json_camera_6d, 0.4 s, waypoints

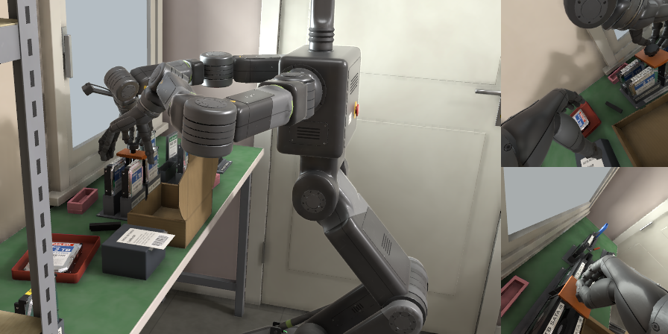R -346 -69 1675, -6 94 34, 15 -33 93, 0, tips 27 51 116, 20 59 124, 3 65 125, -13 61 121, -28 63 109. L -294 -26 1414, -5 94 33, 97 12 -19, 92, tips 15 7 124, 21 -100 125, 4 -101 125, -13 -101 121, -27 -97 106. Base. Camera 1452, 5 -94 -33
{"right": {"position": [-0.346, -0.069, 1.675], "rotation": [-0.987, -0.103, 0.120, 0.148, -0.327, 0.934], "gripper": 0.000, "thumb": [0.027, 0.051, 0.116], "index": [0.020, 0.059, 0.124], "middle": [0.003, 0.065, 0.125], "ring": [-0.013, 0.061, 0.121], "little": [-0.028, 0.063, 0.109]}, "left": {"position": [-0.294, -0.026, 1.414], "rotation": [0.223, -0.313, 0.923, 0.973, 0.122, -0.194], "gripper": 0.092, "thumb": [0.015, 0.007, 0.124], "index": [0.021, -0.100, 0.125], "middle": [0.004, -0.101, 0.125], "ring": [-0.013, -0.101, 0.121], "little": [-0.027, -0.097, 0.106]}, "base": [0.000, 0.000, 0.000]}

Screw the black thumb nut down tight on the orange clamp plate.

{"right": {"position": [-0.342, -0.067, 1.668], "rotation": [-0.989, -0.094, 0.114, 0.139, -0.324, 0.936], "gripper": 0.030, "thumb": [0.020, 0.026, 0.123], "index": [0.022, 0.069, 0.125], "middle": [0.002, 0.075, 0.126], "ring": [-0.013, 0.066, 0.121], "little": [-0.028, 0.068, 0.109]}, "left": {"position": [-0.293, -0.025, 1.413], "rotation": [0.224, -0.313, 0.923, 0.973, 0.124, -0.194], "gripper": 0.093, "thumb": [0.015, 0.006, 0.124], "index": [0.021, -0.101, 0.125], "middle": [0.004, -0.101, 0.125], "ring": [-0.013, -0.102, 0.121], "little": [-0.028, -0.100, 0.104]}, "base": [-0.001, 0.000, 0.001]}
